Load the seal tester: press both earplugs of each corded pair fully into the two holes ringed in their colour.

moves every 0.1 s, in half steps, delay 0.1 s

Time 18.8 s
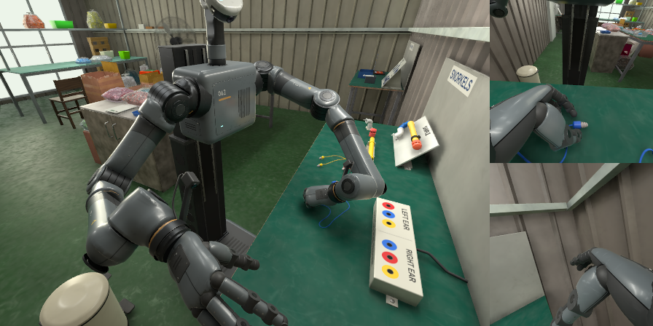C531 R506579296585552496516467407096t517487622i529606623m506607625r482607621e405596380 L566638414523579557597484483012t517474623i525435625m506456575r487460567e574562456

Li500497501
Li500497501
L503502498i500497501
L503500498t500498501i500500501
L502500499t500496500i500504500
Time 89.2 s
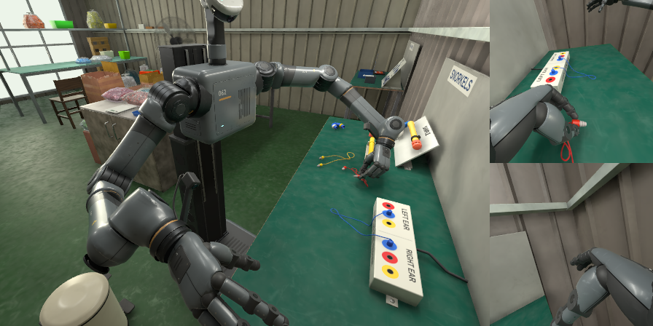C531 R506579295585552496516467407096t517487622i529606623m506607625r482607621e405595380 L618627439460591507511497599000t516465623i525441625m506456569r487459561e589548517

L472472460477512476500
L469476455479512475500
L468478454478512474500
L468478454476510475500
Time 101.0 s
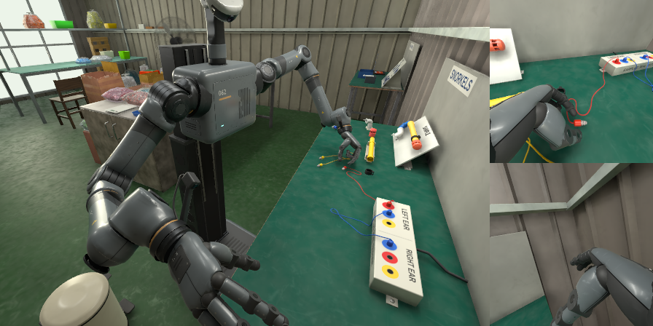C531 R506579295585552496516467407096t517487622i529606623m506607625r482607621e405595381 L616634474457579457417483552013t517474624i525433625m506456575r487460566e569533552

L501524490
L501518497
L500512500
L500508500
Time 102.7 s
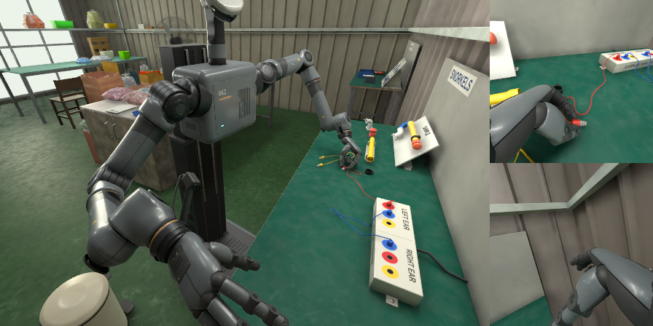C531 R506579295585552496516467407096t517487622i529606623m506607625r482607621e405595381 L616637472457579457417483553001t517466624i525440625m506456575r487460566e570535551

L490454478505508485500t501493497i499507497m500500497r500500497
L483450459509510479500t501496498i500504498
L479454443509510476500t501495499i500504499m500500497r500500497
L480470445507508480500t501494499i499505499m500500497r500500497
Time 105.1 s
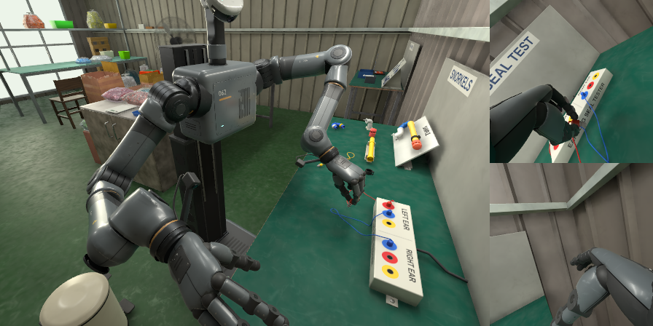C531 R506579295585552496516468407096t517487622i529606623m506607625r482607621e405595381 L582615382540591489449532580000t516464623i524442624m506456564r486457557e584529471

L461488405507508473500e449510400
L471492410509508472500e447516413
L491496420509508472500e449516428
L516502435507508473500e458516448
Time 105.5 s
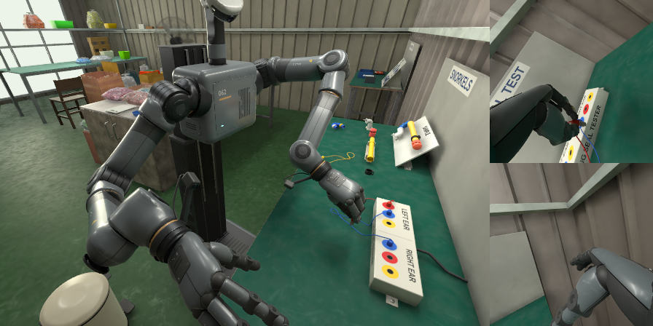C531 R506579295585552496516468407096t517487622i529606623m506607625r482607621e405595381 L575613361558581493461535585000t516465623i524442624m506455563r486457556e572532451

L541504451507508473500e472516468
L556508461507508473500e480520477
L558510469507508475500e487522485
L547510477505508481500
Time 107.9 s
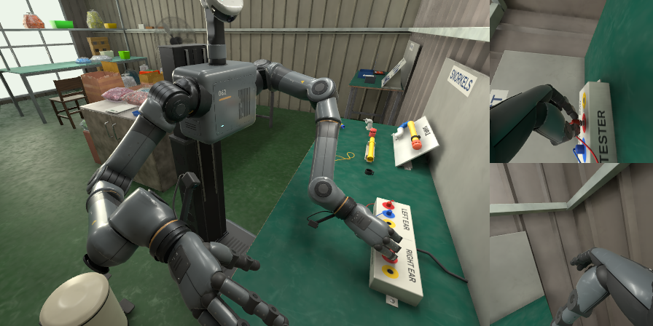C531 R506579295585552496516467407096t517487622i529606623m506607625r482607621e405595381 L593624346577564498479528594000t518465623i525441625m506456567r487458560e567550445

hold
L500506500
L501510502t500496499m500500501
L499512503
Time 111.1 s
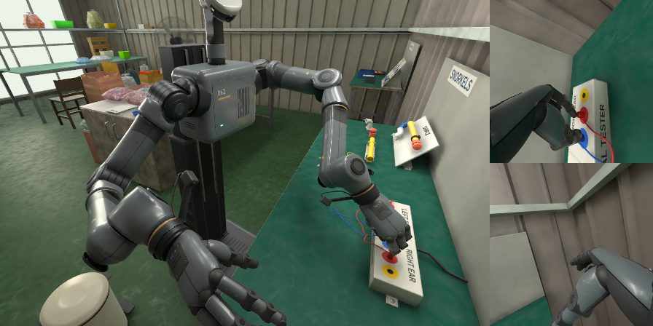C531 R505579296585552496516467407096t517487622i529606623m506607625r482607621e405595381 L594622350551586510473505596011t517475623i525437623m506456574r487460567e573545450

L501536506i501492503
Li501491503
L501534506i501490503
L501518502i501489503
L498498501i501489503
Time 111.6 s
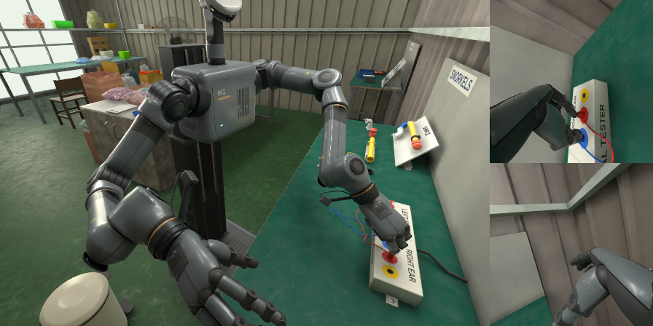C531 R505579296585552496516467407096t517487622i529606623m506607625r482607621e405595381 L594622350550586510473504596012t517475623i525436625m506456574r487460567e573544451

L482476506504500507500i501489502e504468507
L467460515502498511500
L475466533498494517500i500502499
L492484551498492524500i499506498
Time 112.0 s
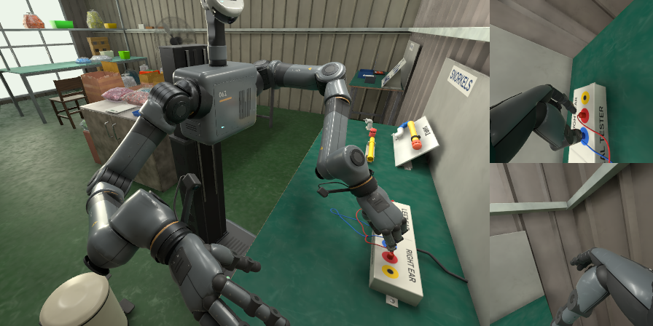C531 R506579295585552496516468407096t517487622i529606623m506607625r482607621e405596380 L589616354543590512471502596017t517475623i526426626m506456574r487460567e576538455

L506500561497492532500i499507498
L510504566497490534500
L510504568497490534500i500502500e536488574
L507504572495490535500e532486579
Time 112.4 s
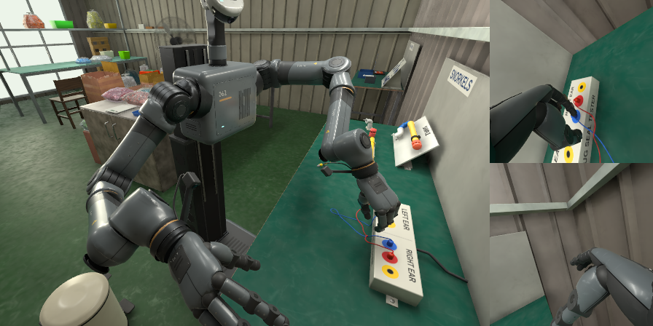C531 R506579295585552496516468407096t517487622i529606623m506607625r482607621e405595380 L590617368519597512464496593014t517475623i525433625m506456574r487460567e585535469

L507502577495490535500
L509504583495490535500
L508506586494490534500
L508506590494490534500
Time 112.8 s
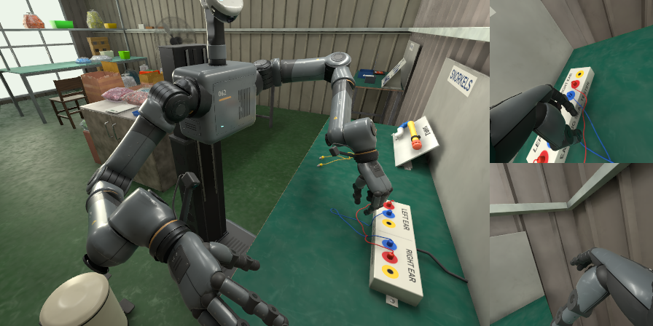C531 R506579295585552496516468407096t517487622i529606623m506607625r482607621e405595380 L590617386492599507459490591013t517475623i525433625m506456574r487460567e590534489

L507506593493490532500e503490593
L506508598492488530500
L506508603494488529500
L506508605493490527500
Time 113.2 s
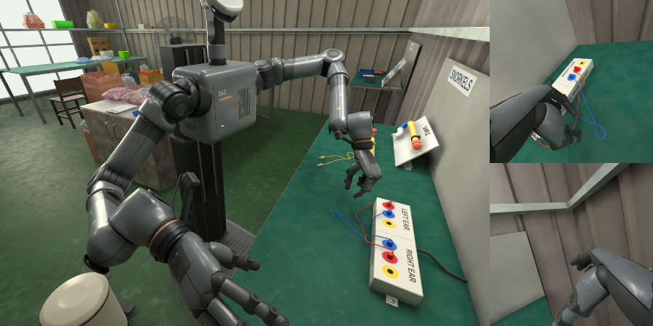C531 R506579295585552496516468407096t517487622i529606623m506607625r482607621e405595380 L591619407469595500454485587013t517475623i525433625m506456574r487460567e590532511

L504508602493490525500
L504508602494490522500
L505508604493492520500
L503508605494492517500
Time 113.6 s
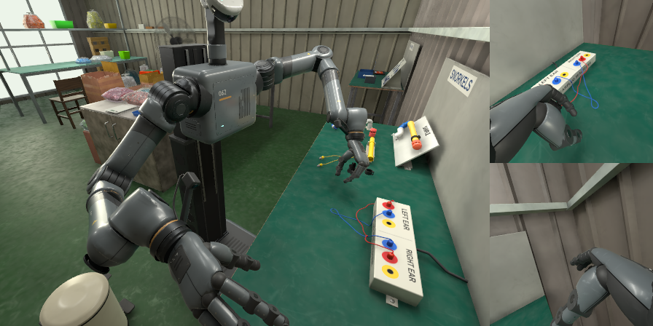C531 R506579295585552496516468407096t517487622i529606623m506607625r482607621e405595380 L592620430454588491450483585013t517475623i525433625m506456574r487460567e583530532

L502508603495492515500
L502508603495492512500
L502506603495492512500
L501508606496492509500
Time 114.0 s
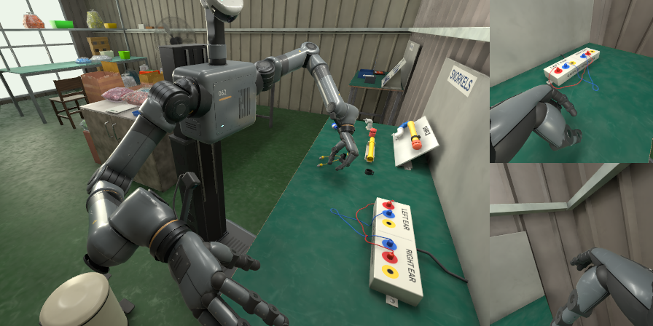C531 R506579295585552496516467407096t517487622i529606623m506607625r482607621e405595380 L592621452447583483445482582013t517475623i525433625m506456574r487460567e572528547

L502508603495492507500
L503510600497492506500
L503516589498492504500
L500524576498492504500
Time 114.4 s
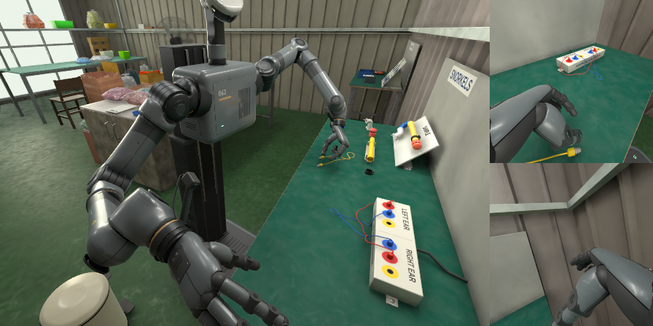C531 R506579296585552496516467407096t517487622i529606623m506607625r482607621e405595380 L592623474445580476440482578013t517475623i525433625m506456574r487460567e561524555

L500532560497492502500
L500536544498494501500
L500530528500496500500
L500518516500496500500
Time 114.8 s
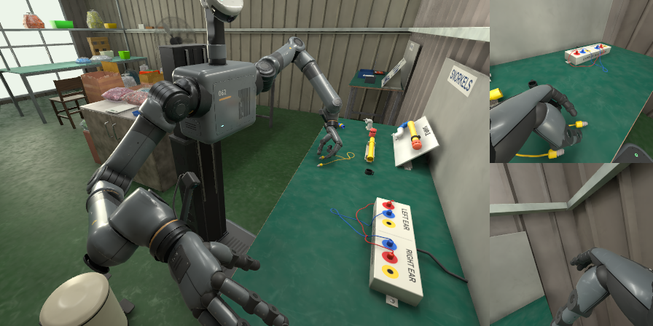C531 R506579296585552496516467407096t517487622i529606623m506607625r482607621e405595380 L592630484446579472436483575013t517475623i525433625m506456574r487460567e560524556

L500508507
hold
hold
hold
L498504492
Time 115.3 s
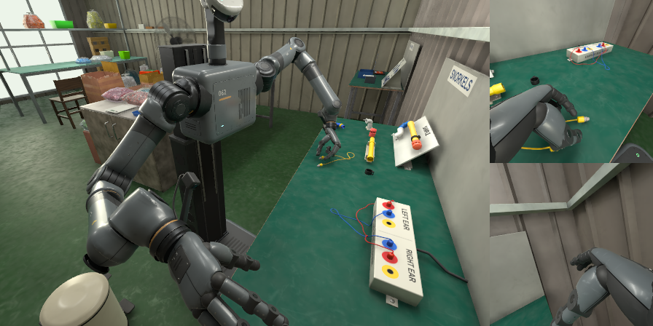C531 R506579295585552496516467407096t517487622i529606623m506607625r482607621e405595380 L592631485446579471436483575013t517475623i525433625m506456574r487460567e560524556

L497508483
L494514473
L492520470501498502500
L495522480
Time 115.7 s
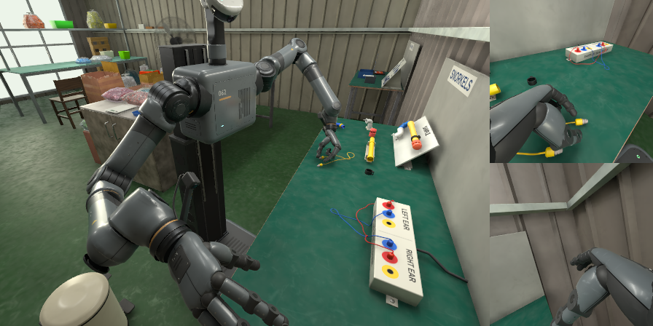C531 R506579295585552496516467407096t517487622i529606623m506607625r482607621e405595380 L591634480446579471436483575013t517475623i525433625m506456574r487460567e564526554

L499522491
L501518497
L500514500
hold
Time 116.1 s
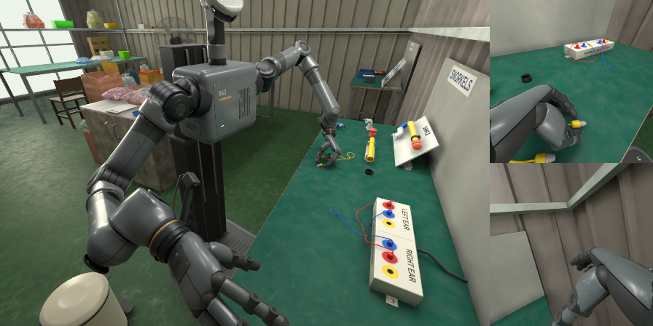C531 R506579295585552496516467407096t517487622i529606623m506607625r482607621e405595380 L591638478446579471435482574013t517475623i525433625m506456574r487460567e567528552

L498504501
hold
hold
L498504501502500499500t500496500i500504500
hold
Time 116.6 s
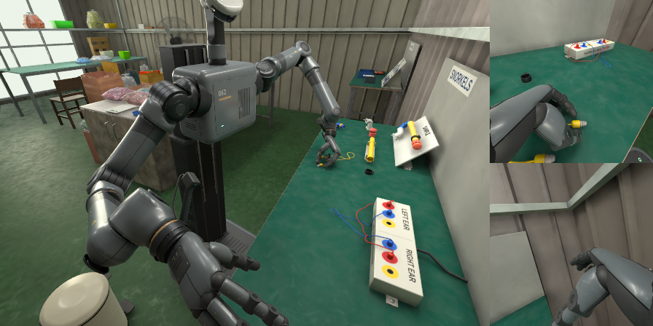C531 R506579295585552496516467407096t517487622i529606623m506607625r482607621e405595381 L591638478446579471435483574013t517475623i525434625m506456574r487460567e567528552

L498504501502500499500i500504500
L497504502502500499500t499496500i499505500
Lt499496500
L498504504i500505500
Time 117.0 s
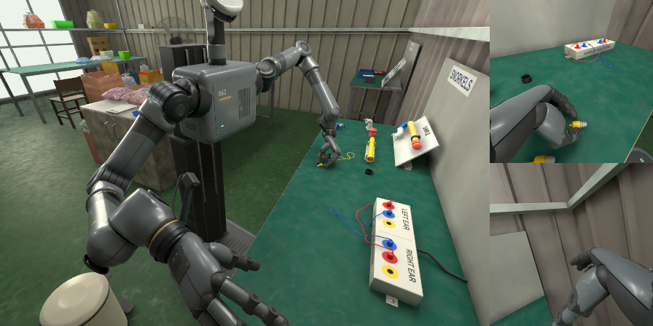C531 R506579295585552496516468407096t517487622i529606623m506607625r482607621e405595381 L591638478447580471434483574006t517470623i525438625m506456574r487460567e566528552

L498504504499500503500t500496500i499506500
Lt500501500i499506500
L498496501500502500500i499506500
L497486499502502496500t501497499i500504498
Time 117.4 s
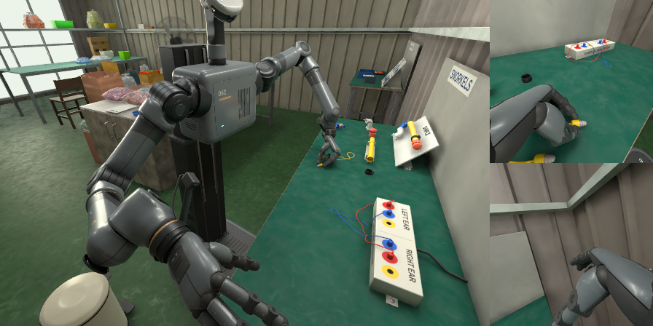C531 R506579295585552496516468407096t517487622i529606623m506607625r482607621e405595381 L591638478447579471435483574002t517468624i524442626m506456574r487460567e566528552

L498470492503504489500t501491498i499506497m500500498r500500498
L498458485503504485500t501491498i500503498m500500497r500500497
L497460474502504480500t501493499
L498466464503504477500m500500497r500500497
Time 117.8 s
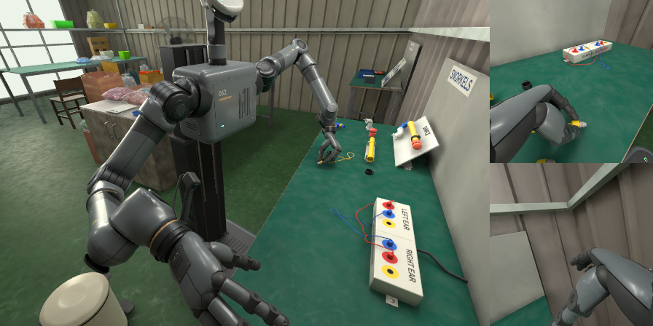C531 R506579295585552496516467407096t517487622i529606623m506607625r482607621e405595380 L591631476453584474435488575001t516467623i524443625m506456572r487460564e561524556

L499470462503504477500m500500497r500500497
L500480468502504483500i500505498m500500497
L498488473500502488500t502494498i500506498m500500497r500499498
L502494476499500491500t502495498i500505498m500500497r500499498
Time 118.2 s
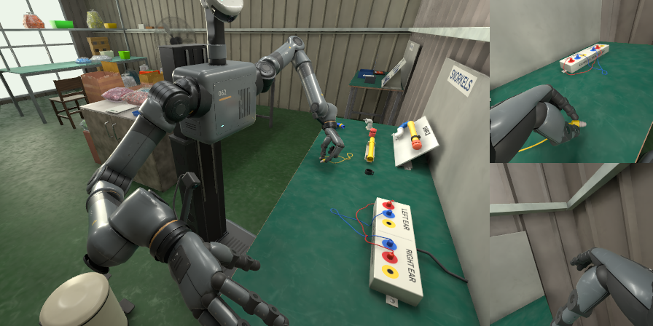C531 R506579295585552496516467407096t517487622i529606623m506607625r482607621e405595380 L591626469465591477437495577001t516467624i524443625m506456569r487460561e559523556

L500494477499502491500m500500498
L500492477499502491500
L499492478499500491500i500504499m500500501
L499494478498500489500
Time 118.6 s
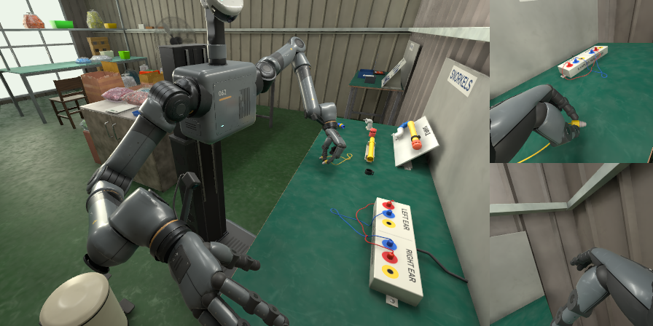C531 R506579295585552496516467407096t517487622i529606623m506607625r482607621e405595380 L591625463470593477438499578001t516467623i524443625m506456567r487459560e561525556

L498494476498502489500
L497494471500502488500
L497494467499500487500
L497494463499502487500
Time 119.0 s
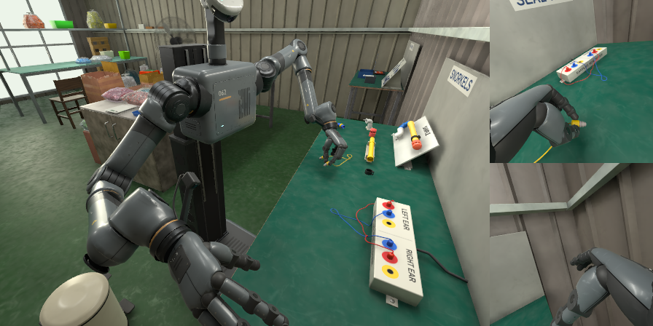C531 R506579295585552496516467407096t517487622i529606623m506607625r482607621e405595380 L590624457477595479439503579001t516466623i524443625m506456568r487459560e564527554

L497492463499502487500e521504481
L498490460499502487500
L497488439501504478500
L494488418505504472500
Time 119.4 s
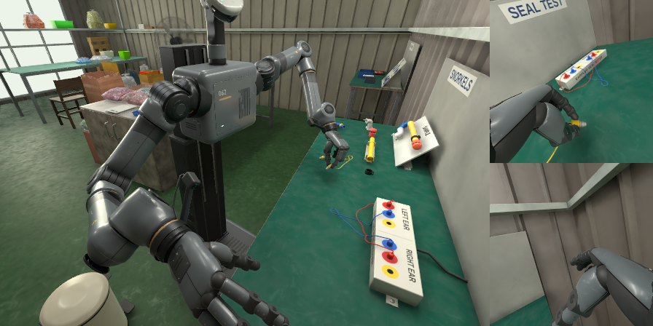C531 R506579296585552496516467407096t517487622i529606623m506607625r482607621e405595380 L590622449488597479441510580001t516466623i524443625m506456568r487459560e570528549

L494484402504504467500
L494482397503504466500i499506498
L492482398503502466500t501494499i499507498m500500499
L491484401505502465500t501493498i499508497m500500498r500499499
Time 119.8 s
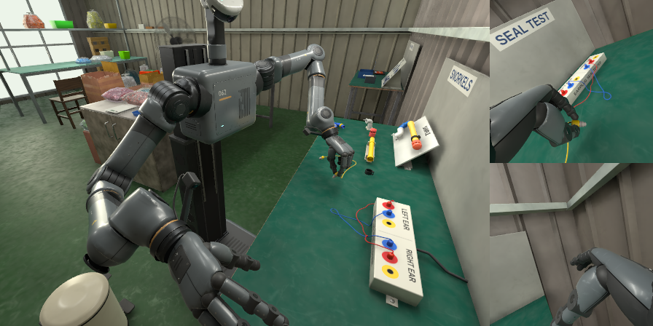C531 R506579295585552496516468407096t517487622i529606623m506607625r482607621e405595380 L590619427511598482448521582001t516466623i524443625m506456568r487459560e584532530

L493484400505502465500t502491498i499509497m500500497r500499498e543512375
L493484400506502466500t502490497i499509496e532502371
L493486400507504468500t503489497i499510496m500499498r500499498
L495488399508504465500
